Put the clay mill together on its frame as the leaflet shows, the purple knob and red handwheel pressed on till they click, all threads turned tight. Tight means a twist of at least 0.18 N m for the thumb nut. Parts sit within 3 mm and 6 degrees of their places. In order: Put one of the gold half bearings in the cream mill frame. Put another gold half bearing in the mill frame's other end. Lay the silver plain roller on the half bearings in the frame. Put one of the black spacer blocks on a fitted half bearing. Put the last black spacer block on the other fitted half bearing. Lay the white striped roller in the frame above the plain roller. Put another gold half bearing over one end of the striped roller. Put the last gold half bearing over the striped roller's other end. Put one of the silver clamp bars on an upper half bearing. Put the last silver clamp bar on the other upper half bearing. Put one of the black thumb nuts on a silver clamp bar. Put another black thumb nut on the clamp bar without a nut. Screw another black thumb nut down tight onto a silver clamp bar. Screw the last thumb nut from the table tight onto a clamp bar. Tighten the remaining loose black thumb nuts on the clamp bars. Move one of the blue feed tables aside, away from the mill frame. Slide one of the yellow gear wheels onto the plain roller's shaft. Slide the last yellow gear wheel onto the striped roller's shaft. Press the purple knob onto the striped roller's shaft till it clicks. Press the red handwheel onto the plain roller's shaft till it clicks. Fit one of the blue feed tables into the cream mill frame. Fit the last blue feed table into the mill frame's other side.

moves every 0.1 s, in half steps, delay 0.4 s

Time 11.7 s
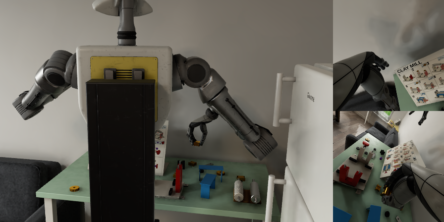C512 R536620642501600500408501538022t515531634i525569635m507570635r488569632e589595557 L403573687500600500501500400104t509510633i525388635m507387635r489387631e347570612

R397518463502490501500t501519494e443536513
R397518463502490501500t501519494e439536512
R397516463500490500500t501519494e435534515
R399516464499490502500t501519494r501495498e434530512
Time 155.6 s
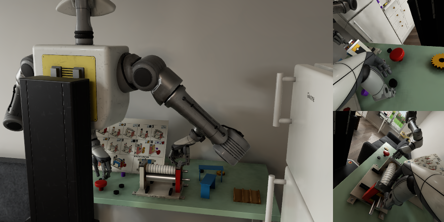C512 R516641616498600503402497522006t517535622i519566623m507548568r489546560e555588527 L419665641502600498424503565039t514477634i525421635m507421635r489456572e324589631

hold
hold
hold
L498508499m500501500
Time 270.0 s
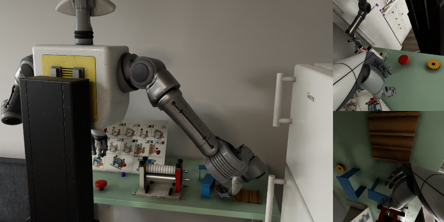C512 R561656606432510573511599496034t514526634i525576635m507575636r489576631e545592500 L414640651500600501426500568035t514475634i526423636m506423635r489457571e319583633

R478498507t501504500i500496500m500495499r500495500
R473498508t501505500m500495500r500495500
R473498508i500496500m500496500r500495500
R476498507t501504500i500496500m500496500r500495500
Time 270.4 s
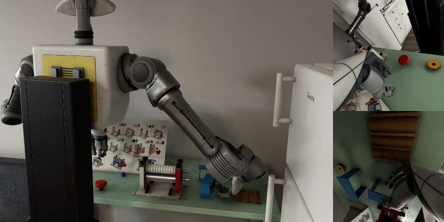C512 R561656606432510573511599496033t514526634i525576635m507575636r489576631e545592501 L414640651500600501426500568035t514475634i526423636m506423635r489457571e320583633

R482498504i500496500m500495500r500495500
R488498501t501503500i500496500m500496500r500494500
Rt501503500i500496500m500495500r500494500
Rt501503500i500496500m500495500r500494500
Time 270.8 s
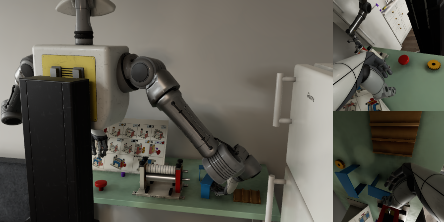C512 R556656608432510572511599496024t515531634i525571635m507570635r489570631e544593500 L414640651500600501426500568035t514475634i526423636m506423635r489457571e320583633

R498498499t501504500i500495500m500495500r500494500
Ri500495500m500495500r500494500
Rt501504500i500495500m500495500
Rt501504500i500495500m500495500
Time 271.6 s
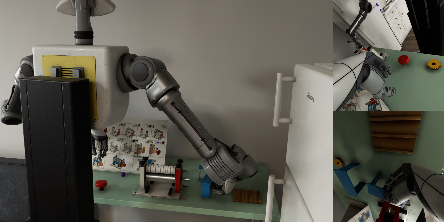C512 R554656609432510572511599496003t517539634i525560635m507557636r489556632e543593500 L414640651500600501426500568035t514475634i526423636m506423635r489457571e320583633

Rt505538478i496479488m499487492r500492496
R499494497t505538479i493479489m499486493r500490495
R503478499500502500500t505539479i492481490m499487493
R512464499498504499500t505538479i494478489r501493497
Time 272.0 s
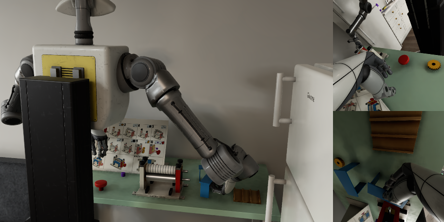C512 R554656609432510572511599496000t517542634i527556635m506556635r489555633e543593500 L414640651500600501426500568035t514475634i526423636m506423635r489457571e320583633

R539466503500510496500t505538479
R569474507503518495500t505539479
R586480510502522496500t505539479
R593486514502524496500t504539479
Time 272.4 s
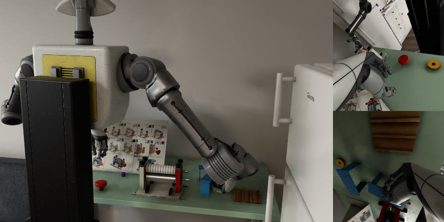C512 R555653609433510573511599496000t517542633i526557635m504554635r488552631e543593499 L414640651500600501426500568035t514475634i526423636m506423635r489457571e320583633

R590490523501524498500t504538479i494477488
R583494536501524498500t504538479
R575498550499522497500t504538479
R569502562498520499500t504538479
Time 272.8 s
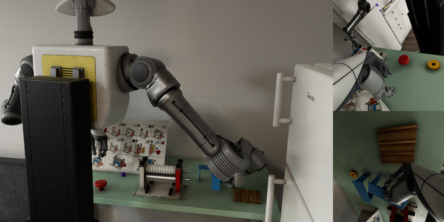C512 R570648611443512581513599495000t517542633i526557635m503554634r489552631e546590499 L414640651500600501426500568035t514475634i526423636m506423635r489457571e320583633

R566504567499520502500t504538479
R565506569499520502500t504538479
R563504568499520502500t504538479
R561504564501520503500t503538479
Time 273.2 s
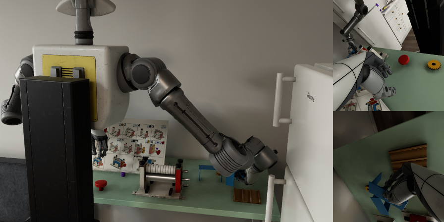C512 R589648621457512589513599493000t517542633i525557635m503554634r489552631e550590509 L414640650500600501426500568035t514475634i526423636m506423635r489457571e320583633

R550504554499516502500t503538479m502488493
R539504541499512502500t503538479
R522510526500508500500t503538479m500489494
R511516513498506499500t503539479m497492497
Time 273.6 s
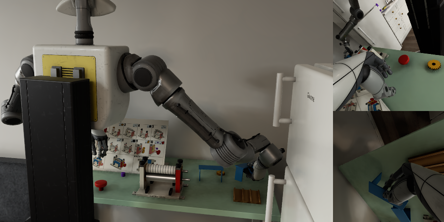C512 R604649635469511595510599492000t517542633i525557635m503554634r489552631e554591528 L414640651500600501426500568035t514475634i526423636m506423635r489457571e320583633

R503510504498504499500t503538479m497492496
Rt503538479m498490495
Rt503538479m499489494
Rt503538479
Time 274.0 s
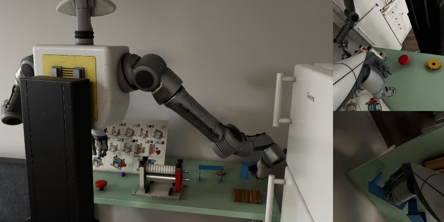C512 R612652644476510597508599492000t517542633i525557635m508555635r489552631e555588544 L414640651500600501426500568035t514475634i526423636m506423635r489457571e319583633

R498498499t503538479
R498502499503500495500t503538479m498491495
R496506498507500490500t503538479
R496510498508498489500t503538479
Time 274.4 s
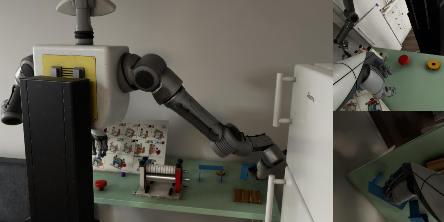C512 R612653644477511597508599491000t517542633i525557635m508555635r489552631e555588546 L414640650500600501426500568035t514475634i526423636m506423635r489457571e319583633

R496510498508498489500t503538479m498490495r500494497
R496506498506500492500t503538479
R496506498t503538479
R498504499t503538479
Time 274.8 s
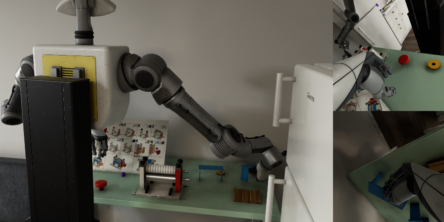C512 R612655644477508597513599495000t517542633i525557635m508555635r489552631e553589546 L414640651500600501426500568035t514475634i526423636m506423635r489457571e319583633

R498502499t503538479
Rt503538479
R496500498t503538479
Rt503538479
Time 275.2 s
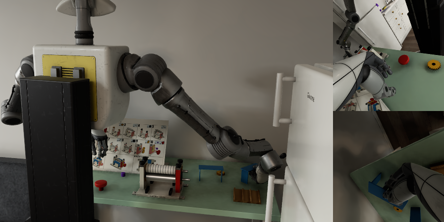C512 R612656644477506597517599498000t517542633i525557635m508555635r489552631e552590547 L414640651500600501426500568035t514475634i526423636m506423635r489457571e319583633

Rt503538479
R496500498500498500500t502534483i496480490m498491495r500495497
Rt500515495i498492497m499496499r500498499
Rt500499500i501500500m501500500r500501500
Ri501501500m501501500
Rr500501500
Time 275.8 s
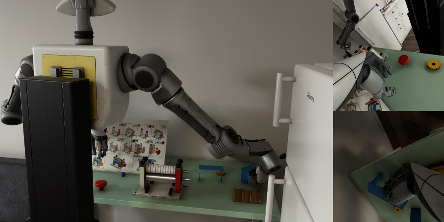C512 R612657644477506597517599498000t517542633i525557635m508555635r489552631e552590547 L414640650500600501426500568035t514475634i526423636m506423635r489457571e319583633

Rt500501500i500501500m500501500r500502500
Rt500500499i500502500m500503500r500503500
Rt499496499i500506500m500507500r500507500
Rt499493499i500509500m499511500r500509499
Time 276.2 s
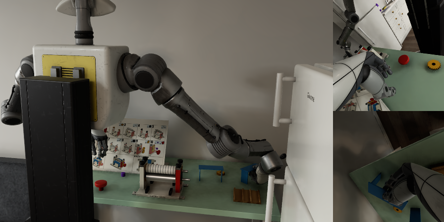C512 R612657644477506597517599498002t517539634i525558635m508555635r489553631e552590548 L414640651500600501426500568035t514475634i526423636m506423635r489457571e319583633

R499496497t499493500m499509500r500509500
Rt500497501r500509500
Rt500501501
hold
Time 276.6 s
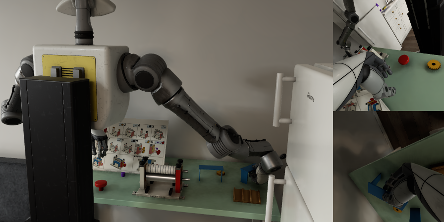C512 R612657644476506597517599498009t516536633i525562635m508561635r489558631e552590548 L414640651500600501426500568035t514475634i526423636m506423635r489457571e319583633

hold
Rt500501500
hold
hold
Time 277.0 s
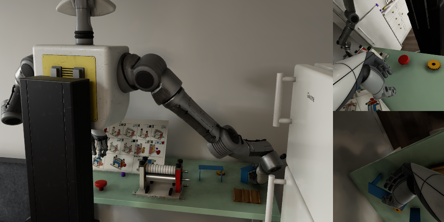C512 R612657644476506597517599498019t516533634i525568635m507568635r489569631e553590548 L414640651500600501426500568035t514475634i526423636m506423635r489457571e319583633

hold
R498496495
R503496490
R506496485
R509494480
R512494474
R512494473
R511494476
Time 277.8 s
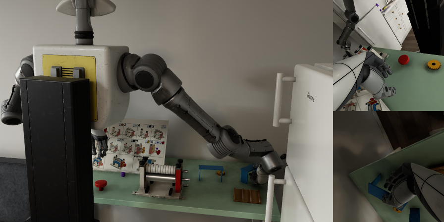C512 R613657643476506597517599498019t516533634i525568635m507568635r489569631e553590547 L414640651500600501426500568035t514475634i526423636m506423635r489457571e319583633

R505484487501500498500
R498472495502498496500
R493460501501492494500
R491450504503488490500
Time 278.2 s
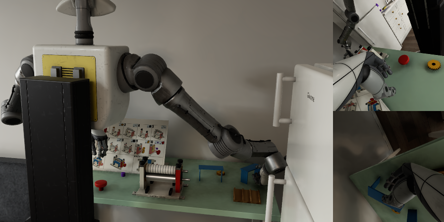C512 R615656638476506597517599498019t516533634i525568635m507568635r489569631e554589545 L414640651500600501426500568035t514475634i526423636m506423635r489457571e319583633

R489434508504482484500
R487418511504478480500
R485426510506474476500
R485448510506474476500
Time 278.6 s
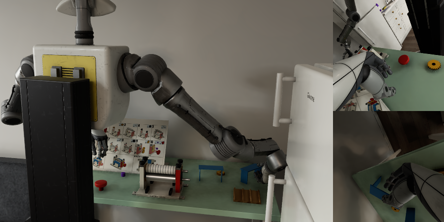C512 R616651637474506596519598499019t516533634i525568635m507568635r489569631e555589540 L414640651500600501426500568035t514475634i526423636m506423635r489457571e319583633

R486470513506474476500
R485486515506472476500
R483494514506472476500
R483496514506474476500
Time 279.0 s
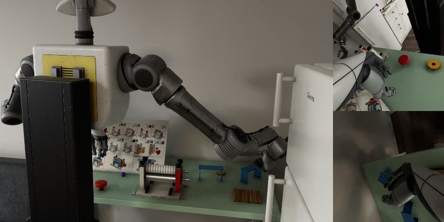C512 R613637639461508592533594505019t516533634i525568635m507568635r489569631e557587534 L414640650500600501426500568035t514475634i526423636m506423635r489457571e319583633

R482496513506476476500
R483496511506476476500
R483494514507474474500
R483494514504474475500
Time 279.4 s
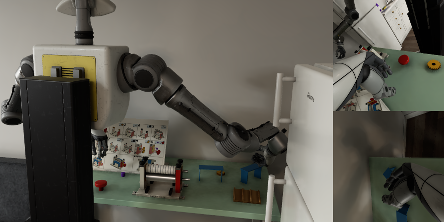C512 R610634642445513583547587517019t516533634i525568635m507568635r489569631e559585537 L414640651500600501426500568035t514475634i526423636m506423635r489457571e319583633

R482496513504476475500
R484494512506478476500
R485494510504482480500
R487494507503486486500
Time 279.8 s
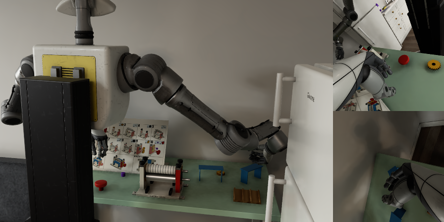C512 R606633645432522570558574533019t516533634i525568635m507568635r489569631e559583543 L414640650500600501426500568035t514475634i526423636m506423635r489457571e319583633

R492496502502492492500
hold
hold
hold
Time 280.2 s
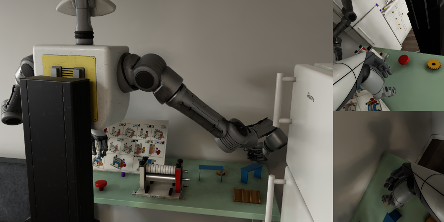C512 R603633647427530561563564543019t516533634i525568635m507568635r489569631e559583545 L414640651500600501426500568035t514475634i526423636m506423635r489457571e319583633

Rt499497501i500505502m500501501r500499500
Rt497486502i501518503m500511502r500491495
Rt495471501i501531502m500526502r500476477
Rt494464498i500532499m500537500r500476458
Rt496472496i500525496m500531498r501487453
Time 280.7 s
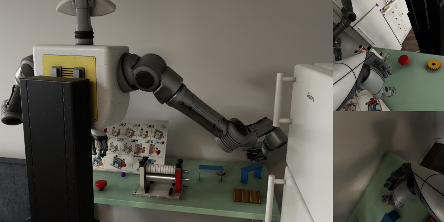C512 R602633647426533559564562546020t516532635i525569636m507568636r489569631e559583545 L414640651500600501426500568035t514475634i526423636m506423635r489457571e319583633

Rt498485497i500513497m500518497r501497470
Rr500502486
Rr500501495
Rt501504501i500498500m500499500r500501497
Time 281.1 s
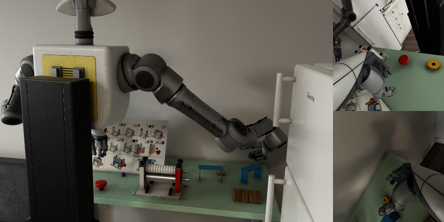C512 R602633647426532559564562546087t510499635i526604637m507601638r489542595e559583545 L414640651500600501426500568035t514475634i526423636m506423635r489457571e319583633

R495500502500494496500t501508501i500495501m500495501
R490502506503490490500t502510500i500492500m500491500
R486506509504484484500t502510500i500491500m500490500
R483508511504480480500t502510500i500490500m500490500
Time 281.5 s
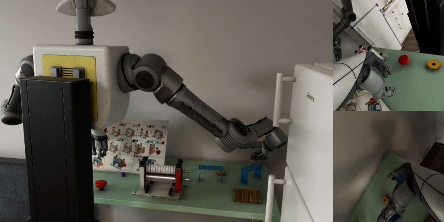C512 R602633647426532559564562546104t509491633i526611635m507612635r489543572e559583545 L414640651500600501426500568035t514475634i526423636m506423635r489457571e319583633

R482510513505476478500t502510500i500491500m500490500
R482510513504474475500t502510500i500490500m500489500
R482510513504474475500t501504500i500496500m500495500
R481510515504476475500t500503500i500495500m500495500
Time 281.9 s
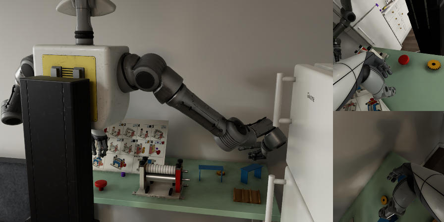C512 R600635649424538553564555553083t511503634i526601635m507602635r489543571e559583548 L414640651500600501426500568035t514475634i526423636m506423635r489457571e319583633

R480512512504476475500t500502500i500499500m500499500
R479510514506474476500t501514499i499493500m500493499r500500498
R479510514506474476500t500501500i500498500m500498500r500500499
R479510514504474475500r500500501
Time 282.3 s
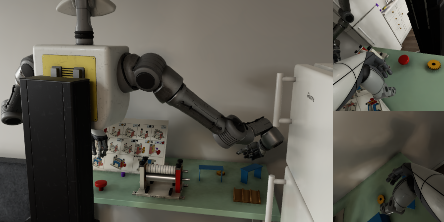C512 R597638651423550539561542567063t512512634i526592636m507591635r489543571e558582553 L414640651500600501426500568035t514475634i526423636m506423635r489457571e319583633

R479510514505476473500r500500501
R478512511505476473500
R478512511504474475500
R480510512506474476500
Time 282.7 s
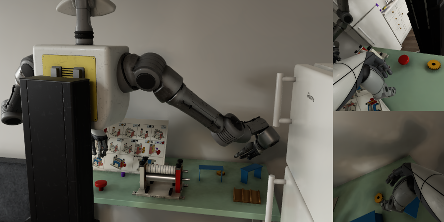C512 R593642654427562527553528580052t513518634i525587636m507587635r489543570e557581558 L414640651500600501426500568035t514475634i526423636m506423635r489457571e319583633

R479510514506474476500
R477512513504476475500
R475510512504476475500
R476512510504474475500
